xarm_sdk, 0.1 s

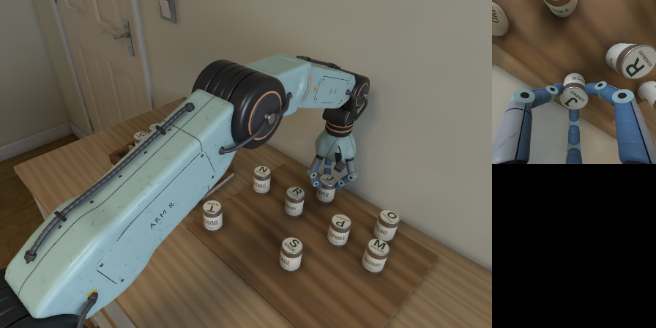R 674 -43 73, 1 0 -100, -4 100 0, 38, tips 0 -26 146, 23 14 146, -24 14 146. Base. Camera -14 -304 678, 63 47 -62, 61 -79 1
arm.set_servo_cartesian([673.8, -43.0, 73.3, -179.9, 0.3, -177.6])
arm.set_gripper_position(225)
arm.move_thumb(0.0, -25.7, 146.0)
arm.move_index(22.9, 13.7, 145.5)
arm.move_middle(-24.4, 14.0, 145.9)
base.move(0.0, 0.0, 0.0)

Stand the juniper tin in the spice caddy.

arm.set_servo_cartesian([673.8, -43.0, 87.3, -179.9, 0.3, -177.6])
arm.set_gripper_position(136)
arm.move_thumb(0.0, -8.7, 139.4)
arm.move_index(3.3, 2.1, 135.6)
arm.move_middle(-3.2, 0.9, 135.5)
base.move(0.1, 0.2, 0.0)
